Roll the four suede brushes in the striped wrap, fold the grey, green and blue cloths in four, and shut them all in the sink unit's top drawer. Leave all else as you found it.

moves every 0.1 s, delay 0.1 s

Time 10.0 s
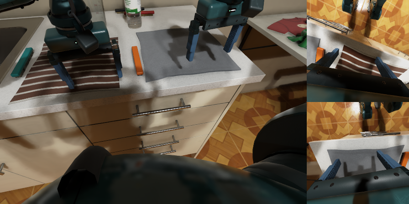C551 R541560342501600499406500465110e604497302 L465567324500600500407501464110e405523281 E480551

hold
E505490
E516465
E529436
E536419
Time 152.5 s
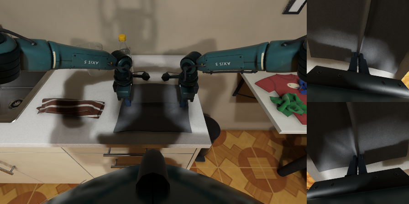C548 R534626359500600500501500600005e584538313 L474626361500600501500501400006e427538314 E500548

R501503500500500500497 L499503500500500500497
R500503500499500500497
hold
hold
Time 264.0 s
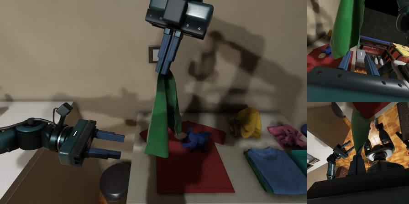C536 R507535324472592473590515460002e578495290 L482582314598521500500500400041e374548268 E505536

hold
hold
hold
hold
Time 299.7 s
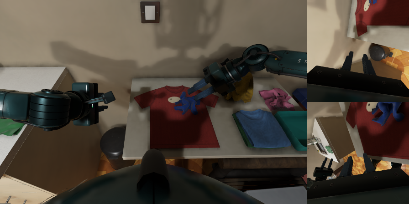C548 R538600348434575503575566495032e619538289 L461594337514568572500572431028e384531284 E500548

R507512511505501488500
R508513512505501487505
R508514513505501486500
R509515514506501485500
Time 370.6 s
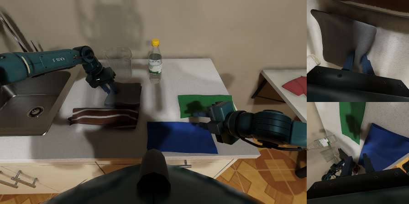C548 R540606327456568558534573440030e632560263 L454624378536593507407536502022e411549308 E500548

L506504499
L504503500500500499494
L503503500
L501503499499500500496
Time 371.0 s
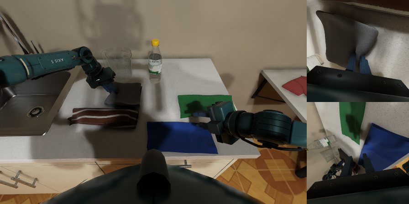C548 R540606327456568558534573440030e632560263 L456624378538592507407538503012e411549307 E500548

hold
L500504499500500501496
hold
hold
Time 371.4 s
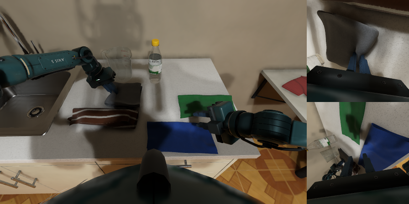C548 R540606327456568558534573440030e632560263 L456624378537592507407537503009e411549307 E500548

L500504499499500500500
L500504499499500500497
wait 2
L500500499499500501497
L500496499e501492501
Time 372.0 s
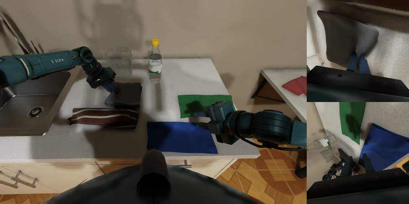C548 R540606327456568558534573440030e632560262 L456624377537593507407537503009e411549307 E500548

L500492499500500502497e500490502
L500488500500500503500
L499486500500500503500
L500485500500500503500
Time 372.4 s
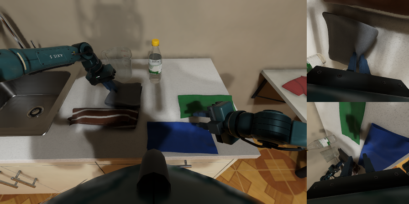C548 R540606327456568558534572440030e632560262 L456619377534594506406534503009e411544308 E500548

L500484500500499503500
L500483500500499503500
L500480500500499504497
L501478500500499505500
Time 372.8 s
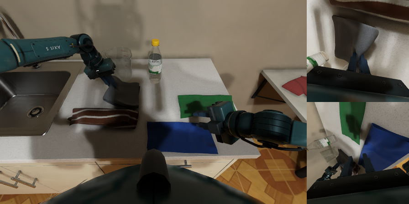C548 R540606327456568558534573440030e632560262 L456610377528596507404528501009e411539308 E500548

L501477499499499506500
L501475499499498506500
L501474499500498506500
L501475499500498506500
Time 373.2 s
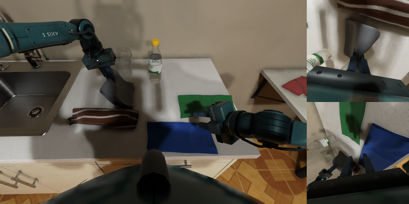C548 R540606327456568558534573440030e632560262 L457599377519598507402519499009e412531308 E500548

L501476499499498506500
L501478499499498506500e508482500
L500483499500498505500
L501487499500499504500
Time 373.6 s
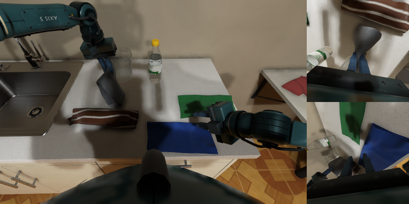C548 R540607327456568558534573440030e632560262 L457591376512599507401512496009e415524308 E500548

L500493499
hold
L500500500
hold
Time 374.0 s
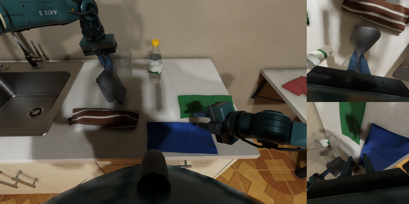C548 R540607327456569558534572440030e632560262 L457589376511599507401511496009e416523308 E500548

L500500500
hold
hold
hold
